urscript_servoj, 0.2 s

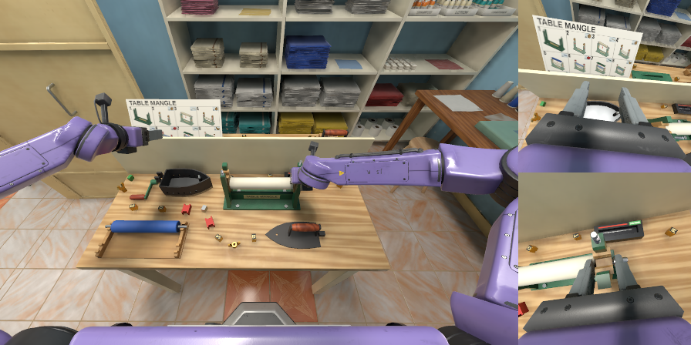R joints 113 40 53 116 42 66 70, 547 -146 164, 55 0 -84, 0 -100 0, 38. L joints 148 76 32 115 54 44 34, 604 348 323, 82 -10 -57, -12 -99 0, 54. Torso joints 833. Base. Head 0 50. Camera 127 0 705, 64 0 -77, 0 -100 0
servoj([1.9748, 0.6979, 0.9220, 2.0239, 0.7276, 1.1530, 1.2237]) # right
rq_move(152) # right
servoj([2.5873, 1.3182, 0.5603, 2.0153, 0.9365, 0.7643, 0.5944]) # left
rq_move(107) # left
set_torso([0.833])
set_base([0.000, 0.000, 0.0000])
set_head([-0.0007, 0.8783])

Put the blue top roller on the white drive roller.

servoj([2.0662, 0.7445, 0.9326, 2.1228, 0.7665, 1.2172, 1.1973]) # right
servoj([2.5846, 1.3259, 0.5371, 2.0874, 0.7401, 0.9160, 0.7926]) # left
rq_move(99) # left
set_base([0.000, 0.000, 0.0001])
